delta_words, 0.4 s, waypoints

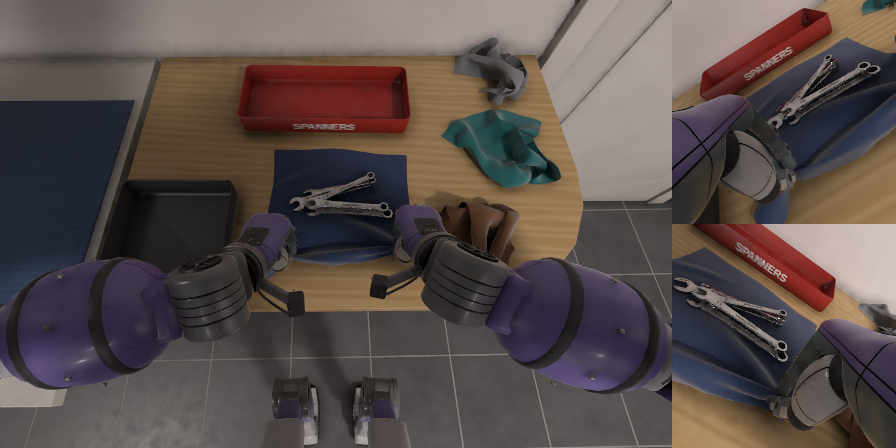R 106 522 191, -5 100 3, 0 -3 100, 0, tips 16 40 123, 16 55 124, 7 45 63, -10 43 56. L -81 520 176, 12 99 3, -7 3 -100, 0, tips 16 -44 122, 21 -57 125, 4 -54 123, -12 -52 121. Base. Head 0 66. Camera 558, 0 91 41, 100 0 0

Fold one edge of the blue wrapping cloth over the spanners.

R down 14 near 9 tipaway 6t500506498i501493497m500500500r500500500 L left 1 down 16 near 16 tipaway 6 open 1t502486494i499512496m500502499 B500500500 E500499
